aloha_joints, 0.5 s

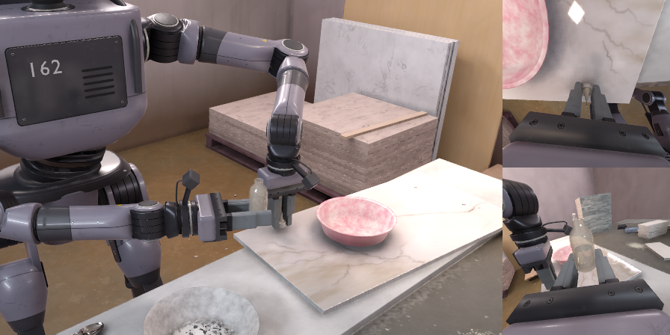R joints 34 -7 -57 68 -79 11 -77, 488 217 904, 43 90 0, 90 -43 1, 34. L joints 69 62 -88 105 -104 78 34, 406 328 811, -2 1 -100, -18 -98 -1, 20. Torso joints 366. Camera 1188 -315 1404, -74 53 -42, 58 81 1
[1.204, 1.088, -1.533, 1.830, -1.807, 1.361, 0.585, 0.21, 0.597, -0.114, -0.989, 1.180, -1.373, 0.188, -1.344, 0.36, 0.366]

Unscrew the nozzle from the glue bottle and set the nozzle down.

[1.186, 1.078, -1.541, 1.812, -1.821, 1.339, 0.545, 0.00, 0.596, -0.114, -0.988, 1.179, -1.373, 0.189, -1.345, 0.29, 0.366]
